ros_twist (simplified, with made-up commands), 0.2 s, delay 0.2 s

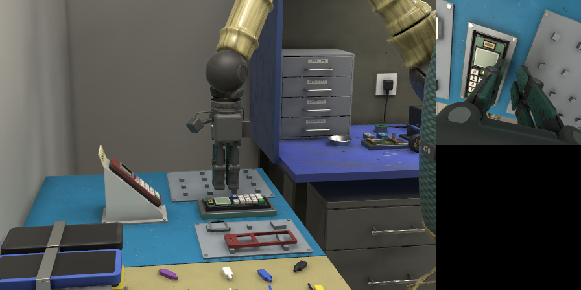R 602 -96 54, 1 0 -100, 3 -100 0, 21. Camera 753 1124 440, -11 -96 -25, -99 11 0

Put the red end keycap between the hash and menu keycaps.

twist: {linear: {x: -0.009, y: -0.095, z: -0.022}, angular: {x: 0.00, y: -0.01, z: 0.02}}
gripper: {position: 0.021}
